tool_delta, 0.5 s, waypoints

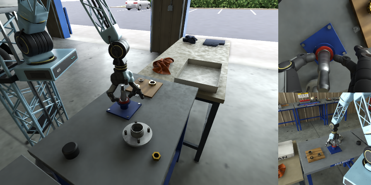R -94 473 654, 0 100 0, 90 0 43, 52, tips 0 -39 161, 30 100 174, 0 36 163, -30 100 174. Camera 545, -1 55 83, 100 2 0

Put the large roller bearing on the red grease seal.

R505507398500500499504t500499502i500524483m500503503r500523484
